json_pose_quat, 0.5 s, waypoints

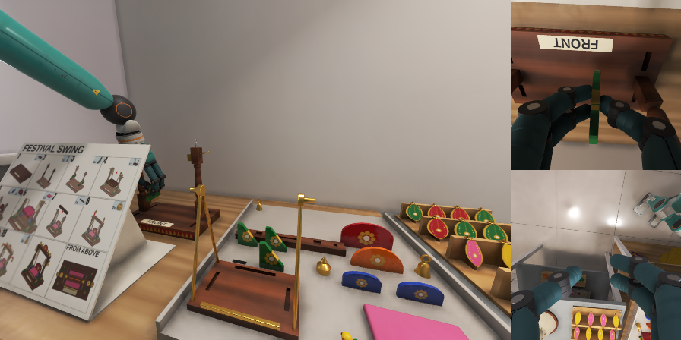R 363 -407 327, 1 1 -100, -65 76 0, 29, tips 0 -24 145, 12 23 146, -12 23 147. L 297 656 120, 24 12 -96, -50 87 -2, 2, tips 0 10 145, 12 -10 146, -12 -10 146. Base. Head 46 11. Camera 173 67 284, 68 70 -20, 72 -70 0
{"right": {"position": [0.363, -0.407, 0.327], "rotation": [0.008, -0.345, 0.938, 0.004], "gripper": 0.029, "thumb": [0.000, -0.024, 0.145], "index": [0.012, 0.023, 0.146], "middle": [-0.012, 0.023, 0.147]}, "left": {"position": [0.297, 0.656, 0.120], "rotation": [0.133, -0.257, 0.957, 0.026], "gripper": 0.002, "thumb": [0.000, 0.010, 0.145], "index": [0.012, -0.010, 0.146], "middle": [-0.012, -0.010, 0.146]}, "base": [0.000, 0.000, 0.000], "head": [0.799, 0.200]}

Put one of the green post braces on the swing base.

{"right": {"gripper": 0.030, "thumb": [0.000, -0.024, 0.146]}, "left": {"position": [0.259, 0.686, 0.093], "rotation": [0.134, -0.257, 0.957, 0.025], "gripper": 0.000, "thumb": [0.000, -0.010, 0.135], "index": [0.012, 0.006, 0.139], "middle": [-0.012, 0.005, 0.139]}, "head": [0.796, 0.200]}
